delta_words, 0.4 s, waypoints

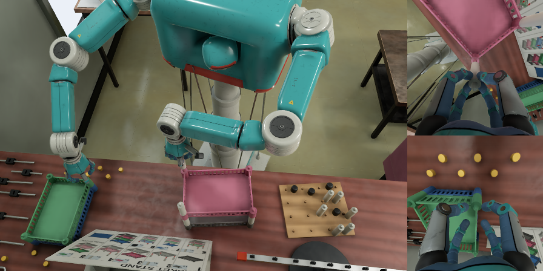R -509 1044 494, -8 99 -8, 62 -2 -78, 35, tips 0 -24 123, 24 0 123, 0 24 123, -24 0 123. L -125 903 487, -1 100 0, 10 0 -99, 14, tips 0 13 121, 14 0 122, 0 -14 122, -14 0 121. Base. Camera 1168, -5 85 53, 100 6 0

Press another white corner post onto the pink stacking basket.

R right 0 open 1t500501500i500500499m500500500r500500500 L down 24 away 1 close 14t500469474i459500458m500541457r540500460
